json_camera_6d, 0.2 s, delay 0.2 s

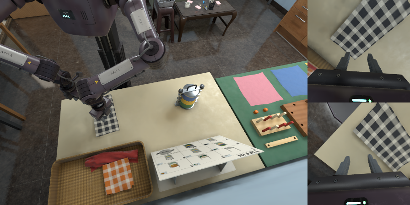R -436 -13 863, 0 51 86, 93 33 -19, 48. L -261 77 811, 0 50 86, 50 -75 44, 48. Base. Camera 844, 1 -51 -86
{"right": {"position": [-0.436, -0.013, 0.863], "rotation": [0.379, -0.799, 0.468, 0.925, 0.326, -0.194], "gripper": 0.048}, "left": {"position": [-0.261, 0.077, 0.811], "rotation": [-0.869, -0.427, 0.253, 0.496, -0.751, 0.436], "gripper": 0.048}, "base": [0.000, 0.000, 0.000]}

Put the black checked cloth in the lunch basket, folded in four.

{"right": {"position": [-0.423, -0.001, 0.852], "rotation": [0.574, -0.702, 0.420, 0.819, 0.499, -0.285], "gripper": 0.048}, "left": {"position": [-0.256, 0.056, 0.820], "rotation": [-0.957, -0.254, 0.138, 0.289, -0.823, 0.489], "gripper": 0.048}, "base": [0.000, 0.000, 0.000]}
